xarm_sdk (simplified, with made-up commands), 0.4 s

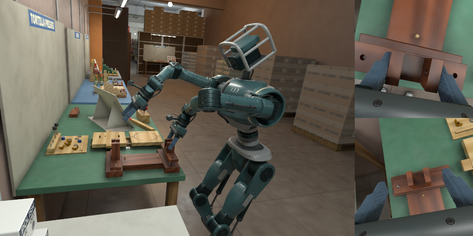R 642 -24 1066, 65 -2 -76, -4 -100 0, 82. L 415 -15 908, 44 -2 -90, -2 -100 1, 62. Base. Camera 744 1038 1387, -31 -91 -29, -95 30 8
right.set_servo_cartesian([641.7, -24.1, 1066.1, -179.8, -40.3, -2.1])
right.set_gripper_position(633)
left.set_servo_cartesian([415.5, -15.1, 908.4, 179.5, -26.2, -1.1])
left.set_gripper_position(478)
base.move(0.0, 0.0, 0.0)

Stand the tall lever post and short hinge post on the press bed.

right.set_servo_cartesian([642.1, -24.0, 1065.8, -179.8, -40.4, -2.1])
left.set_servo_cartesian([415.5, -19.5, 906.3, 179.0, -26.3, -1.0])
left.set_gripper_position(385)
base.move(0.1, -0.2, 0.0)
